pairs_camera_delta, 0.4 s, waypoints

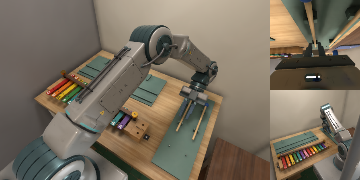R 218 112 680, -39 92 11, 85 40 -35, 20. Camera 1436, 1 -68 -73

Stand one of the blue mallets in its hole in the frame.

position x=+0 y=+11 z=+12 rotation rx=-0.1 ry=-0.1 rz=+0.1 grip=-20
